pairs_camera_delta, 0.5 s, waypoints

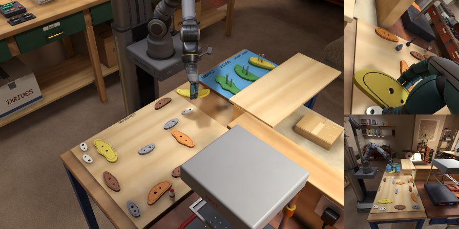R 83 -85 1261, 2 73 69, 0 69 -73, 41, tips 13 13 105, 17 66 105, 3 66 105. Base. Camera 916, -2 -73 -69

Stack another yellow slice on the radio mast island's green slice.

position x=+154 y=-86 z=+85 rotation rx=+1.0 ry=+23.3 rz=+21.7 grip=-14 thumb thumb_x=+1 thumb_y=+21 thumb_z=-4 index index_x=+0 index_y=-13 index_z=-2 middle middle_x=+0 middle_y=-8 middle_z=-2 | base forward=+0 left=+0 turn_left=+0.0
